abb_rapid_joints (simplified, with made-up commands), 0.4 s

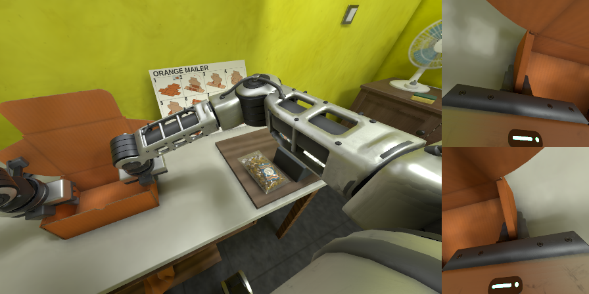R joints 89 6 -107 87 65 -72 91, 490 31 27, 41 -2 -91, -5 -100 0, 9. L joints 101 53 -123 106 66 -51 63, 501 255 27, 41 -1 -91, -3 -100 0, 9. Torso joints 339. Base. Head -26 42. Camera 111 -37 440, 67 -32 -67, -43 -90 0
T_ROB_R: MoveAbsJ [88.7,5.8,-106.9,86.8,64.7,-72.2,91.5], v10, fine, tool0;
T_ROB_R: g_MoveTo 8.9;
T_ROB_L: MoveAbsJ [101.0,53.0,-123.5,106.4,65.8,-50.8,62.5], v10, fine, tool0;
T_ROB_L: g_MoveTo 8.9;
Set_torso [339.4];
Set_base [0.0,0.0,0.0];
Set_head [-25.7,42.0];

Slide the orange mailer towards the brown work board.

T_ROB_R: MoveAbsJ [88.7,7.5,-107.9,89.7,62.3,-71.6,93.5], v30, fine, tool0;
T_ROB_R: g_MoveTo 0.0;
T_ROB_L: MoveAbsJ [100.1,52.1,-123.1,107.0,63.4,-51.1,65.7], v10, fine, tool0;
T_ROB_L: g_MoveTo 0.0;
Set_torso [341.5];
